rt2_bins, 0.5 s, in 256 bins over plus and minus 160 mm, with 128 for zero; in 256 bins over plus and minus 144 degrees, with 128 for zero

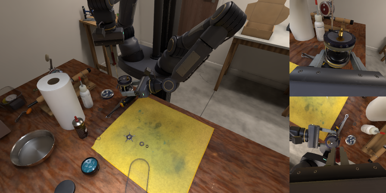R 445 71 244, -2 6 -100, 60 -80 -6, 11. L 412 99 73, 30 -89 -34, -95 -32 0, 69. Base. Camera 863 514 594, -60 -41 -69, -56 83 0

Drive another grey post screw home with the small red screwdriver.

0 125 128 129 127 125 183 255 128 128 128 128 128 128 117 128 128 128
